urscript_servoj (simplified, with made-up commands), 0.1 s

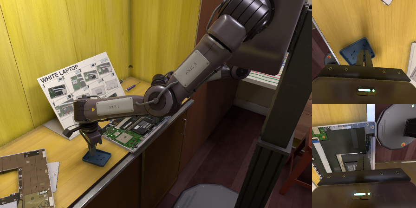R joints 7 -8 -36 69 9 -79 119, 413 32 787, 0 1 -100, -100 2 0, 1. L joints 27 26 -9 46 -57 -57 -62, 515 375 788, 1 0 -100, 93 -36 1, 4. Torso joints 872. Base. Camera -65 881 1501, 42 -73 -54, -85 -52 5
right: servoj([0.1282, -0.1346, -0.6278, 1.2109, 0.1525, -1.3832, 2.0770])
right: rq_move(254)
left: servoj([0.4648, 0.4537, -0.1556, 0.7957, -0.9922, -0.9945, -1.0877])
left: rq_move(246)
set_torso([0.872])
set_base([0.000, 0.000, 0.0000])

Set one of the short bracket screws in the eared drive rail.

right: servoj([0.1296, -0.1347, -0.6291, 1.2078, 0.1534, -1.3820, 2.0780])
right: rq_move(255)
left: servoj([0.4352, 0.4626, -0.0973, 0.8481, -1.0427, -1.0309, -1.0726])
left: rq_move(240)
set_base([0.000, 0.000, -0.0003])
